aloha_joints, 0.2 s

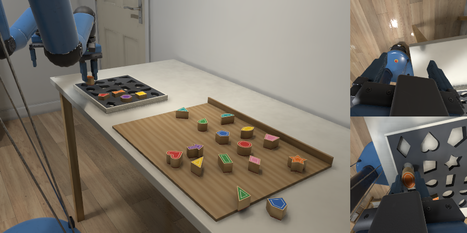R joints -50 21 84 0 -105 -33, 388 151 69, 0 0 -100, 99 -13 0, 29. L joints 40 2 109 0 -111 20, 355 447 68, 0 0 -100, 87 -50 0, 94. Torso joints 710. Base. Camera -227 -974 462, 63 66 -41, 73 -68 2
[0.700, 0.035, 1.902, 0.001, -1.936, 0.352, 1.00, -0.873, 0.361, 1.466, -0.003, -1.830, -0.570, 0.31, 0.710, 0.000, 0.000, 0.000]

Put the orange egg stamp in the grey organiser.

[0.700, 0.035, 1.902, 0.001, -1.936, 0.352, 1.00, -0.876, 0.349, 1.448, -0.003, -1.792, -0.559, 0.29, 0.710, 0.000, 0.000, 0.000]
